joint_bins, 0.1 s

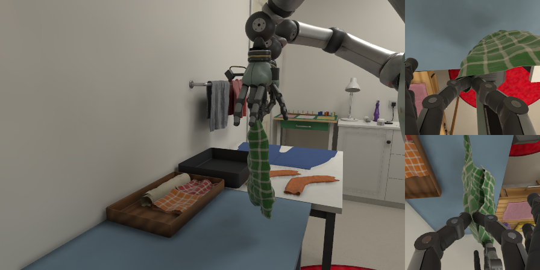R joints 123 35 -104 104 -58 35 -8, 518 -31 347, -1 47 -88, -100 -1 0, 0, tips 0 -10 146, 23 78 145, 0 7 148, -23 78 145. L joints 144 22 -125 107 -64 44 -108, 486 119 348, 0 0 -100, -13 -99 0, 0, tips 0 8 146, 23 -78 145, 0 -8 149, -23 -87 141. Torso joints 707. Camera 283 869 448, 43 -88 -19, -90 -44 0

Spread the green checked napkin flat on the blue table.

128 128 129 129 128 128 129 0 128 128 128 128 128 128 128 128 128 128 128 128 128 128 128 128 128 128 128 0 128 128 128 128 128 128 128 128 128 128 128 128 128
